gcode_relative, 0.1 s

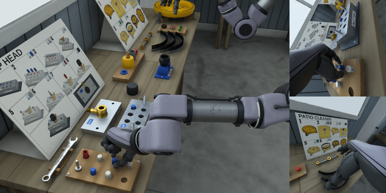R 554 -177 1076, 28 18 -94, 62 -78 3, 96, tips 15 -12 123, 26 105 124, 5 106 125, -16 106 122, -40 102 103. L 554 582 892, 44 20 -87, -63 76 -14, 11, tips 15 -28 124, 22 -64 126, 5 -43 74, -11 -40 66, -27 -38 59. Base. Camera 339 1052 1474, 21 -78 -59, -97 -26 0

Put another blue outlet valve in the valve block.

T2 G91 G1 X0.0 Y0.0 Z0.0 A0.0 B0.0 C0.0 S6.0
T2 M100 (thumb) 0.0 -0.9 0.0
T2 M100 (index) -0.1 1.5 0.0
